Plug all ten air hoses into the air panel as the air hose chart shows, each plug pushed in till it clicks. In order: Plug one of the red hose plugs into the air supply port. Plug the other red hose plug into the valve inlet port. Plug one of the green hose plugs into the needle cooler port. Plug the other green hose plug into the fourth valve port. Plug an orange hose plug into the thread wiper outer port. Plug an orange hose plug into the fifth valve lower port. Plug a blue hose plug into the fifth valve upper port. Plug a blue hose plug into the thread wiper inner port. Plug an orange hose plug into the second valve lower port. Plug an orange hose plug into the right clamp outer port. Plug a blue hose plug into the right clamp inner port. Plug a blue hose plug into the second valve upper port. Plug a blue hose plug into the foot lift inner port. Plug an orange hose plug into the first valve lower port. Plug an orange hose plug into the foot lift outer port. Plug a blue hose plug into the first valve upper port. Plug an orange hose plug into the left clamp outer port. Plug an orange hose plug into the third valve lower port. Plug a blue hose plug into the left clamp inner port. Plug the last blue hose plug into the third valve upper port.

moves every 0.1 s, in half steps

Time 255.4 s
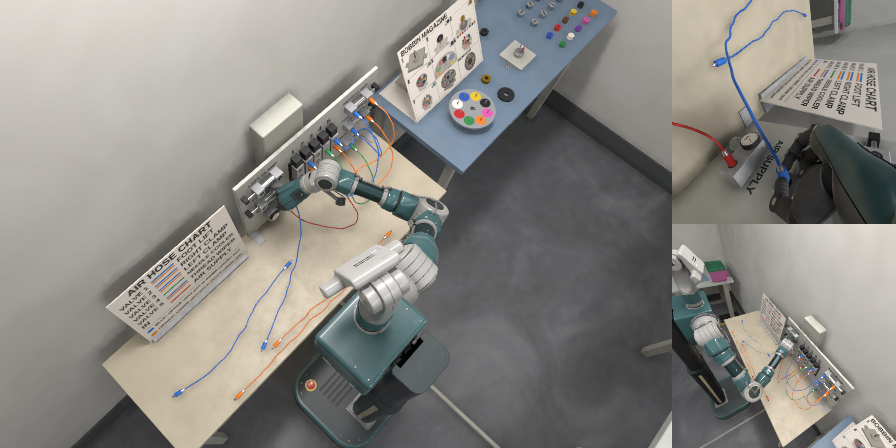C567 R472877436461575553434517427002t519534606i520557608m506545562r490543556l478542551e580847405

Rt500516492i502485491
R496498500500498500500t500518490i501484489
R494498501t501519489i502482488
R491498504
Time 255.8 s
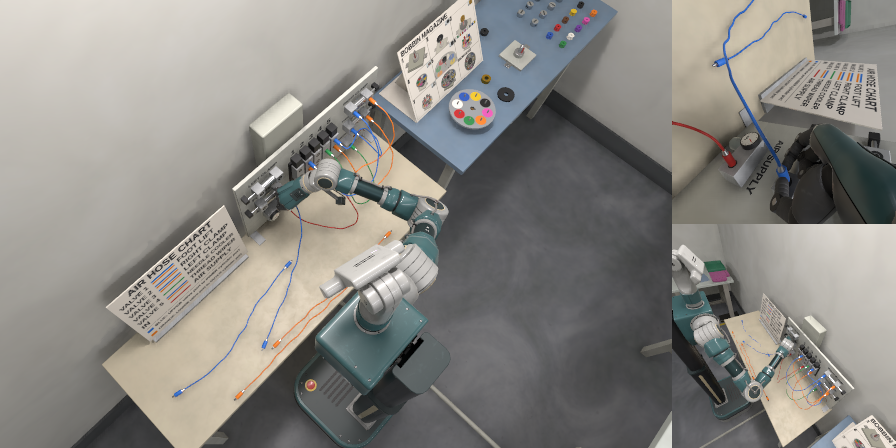C567 R472877436460576552435516426002t518534606i519557608m506545562r490543556l478542551e580847405

R489498507
R487496509500498500500
R488496511
hold
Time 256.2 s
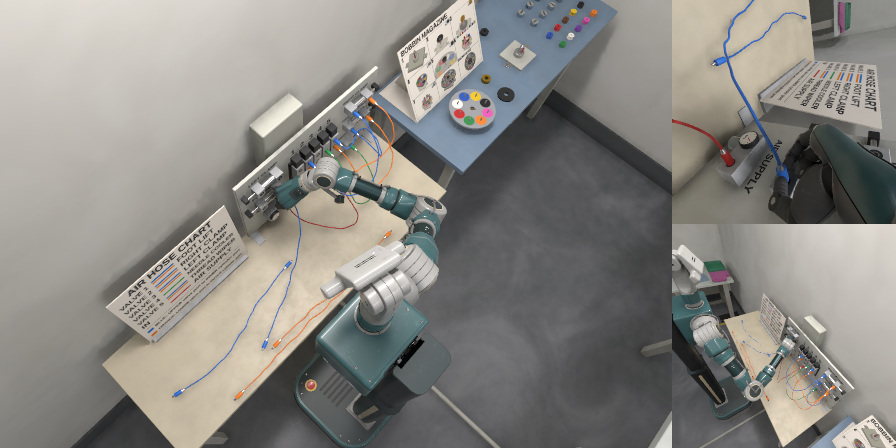C567 R471877437460576551435516425002t520534606i519557607m506545562r490543556l478542551e578847406

hold
hold
hold
R491498506
R490498508
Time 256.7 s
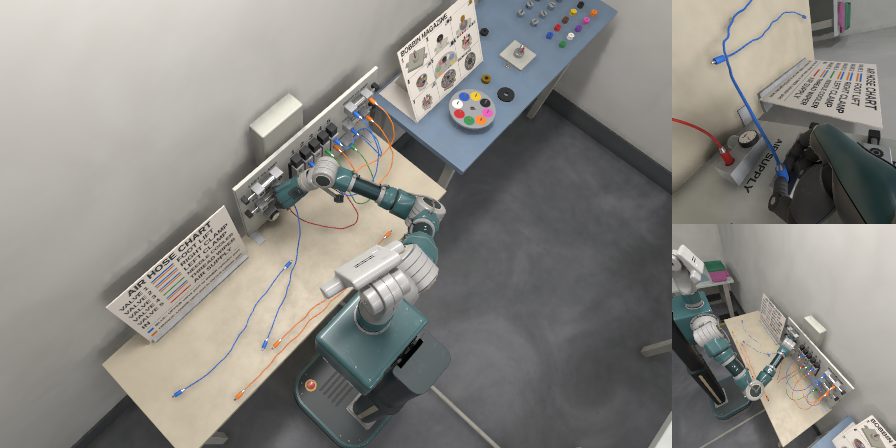C567 R470877437460576551435516425002t520534606i519557607m506545562r490543556l478542551e577847406

R490498508
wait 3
R493498507t499510495i502490495
R494498506502502501500t499500500i500499500
R496500502t500499500i500501500
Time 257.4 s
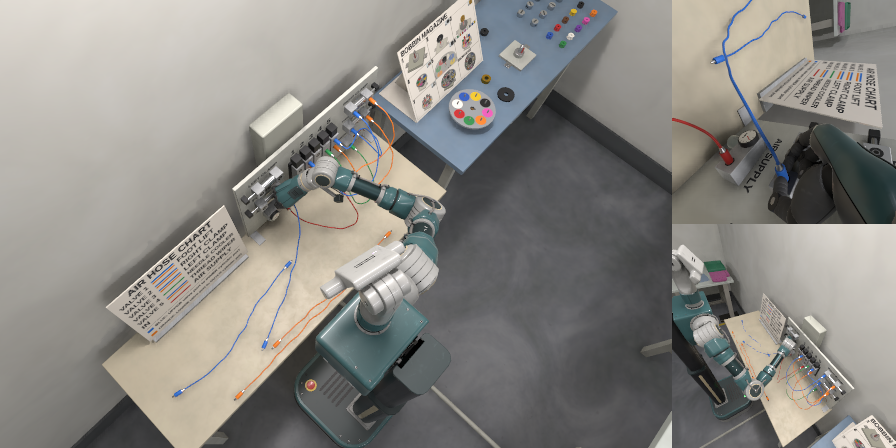C567 R470877437460576551435516426002t520534606i519557607m506545562r490543556l478542551e577847406

R501500498t500498500i500502500
R504500493500502500500t500497501i499503500
R506500490t500496501i499503500
R508496488t499496500i499505500m500499504r500499504l500499503
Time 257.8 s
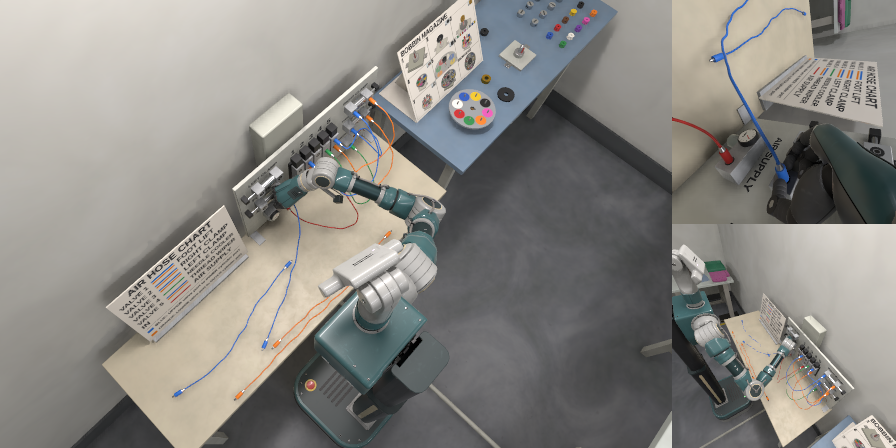C567 R470877437460576552434516426007t520531607i518560607m506545562r490543556l478542551e578847406

R509490489t498498499m500498507
R515480481t498500499m500499508r500498507l501498506
R524472473m500499507l500499503
R543464470497504498500m500500505r500500504l500500503
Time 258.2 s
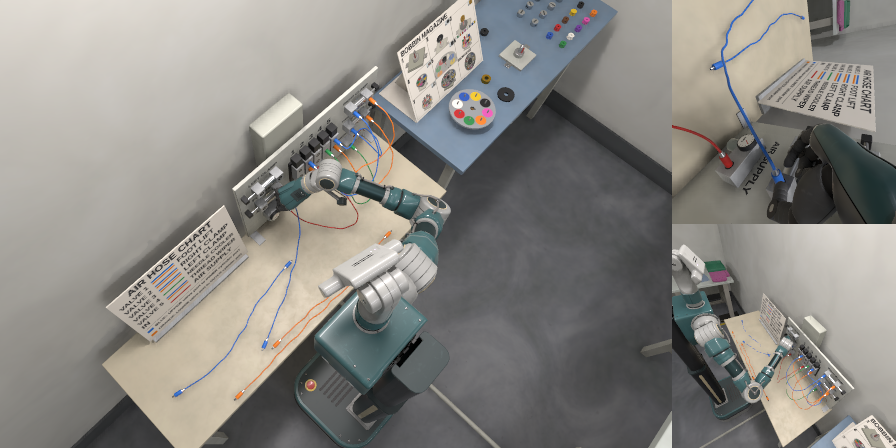C567 R473874434460575552434516427010t518529606i518564608m506543571r490541562l478540556e582845405

R564460474489510495500r500500502l500500502
R584474482478520493500r500500502e572462487
R597496488468530491500
R597530488461538487500m500500501r500500502l500500501
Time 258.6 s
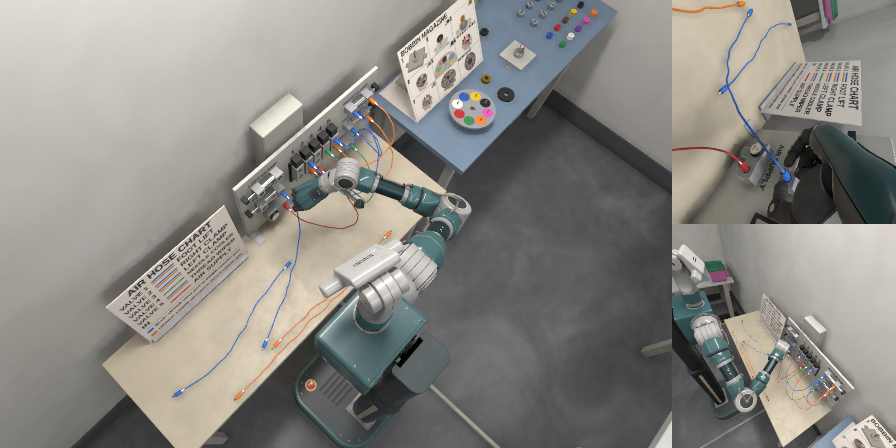C567 R490869430470584546425509434010t518529606i518564608m506543573r490541565l478540558e596838403

R590554486459542486500r500499501
R578570481460544484500
R573574478462546481500l501499501
R573576475468550480500
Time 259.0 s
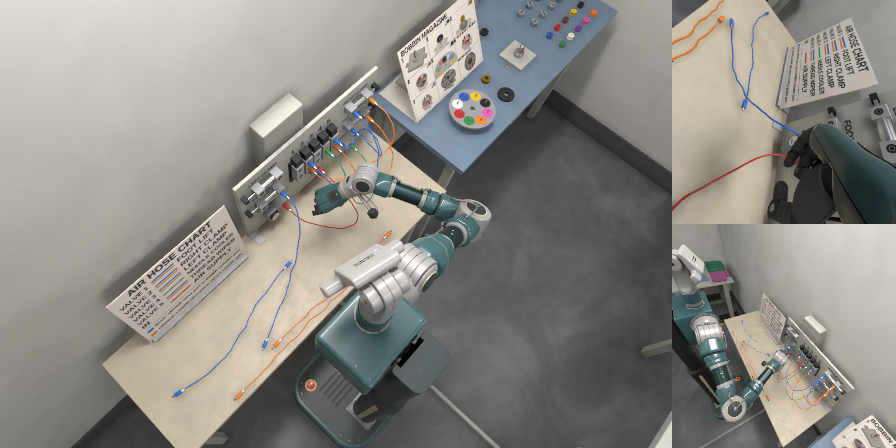C567 R508882427491596526409503458009t518529606i518564608m506543574r490540566l478540559e607835396

R577576475473552478500e538508448
R582570471482554479500e540510437
R588562470491556480500e543510425
R590550467503556481500e543512409
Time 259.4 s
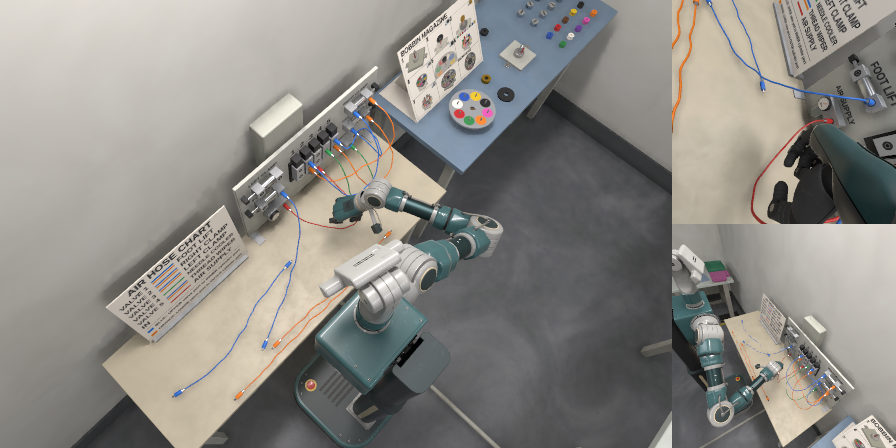C567 R526897421512599511401513494009t518529606i518564608m506543574r490540566l479539559e615836384

R589542469513556482500e537520389
R585532471523554486500e530526367
R581528473531552489500
R572528479539550491500
